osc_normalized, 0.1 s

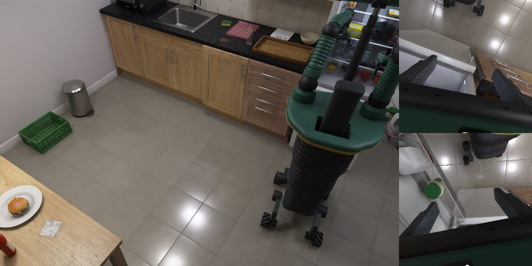R 305 -229 458, 0 0 -100, 0 100 0, 110. L 525 86 473, 0 0 -100, 0 100 0, 110. Base. Camera -1557 208 1513, 65 29 -70, 40 -92 -1

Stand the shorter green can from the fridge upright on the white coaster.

[-0.001, 0.000, -0.002, -0.001, 0.000, 0.001, -1.00, 0.000, 0.000, -0.002, 0.000, -0.001, 0.000, -1.00, 0.000, 0.000, 0.000]
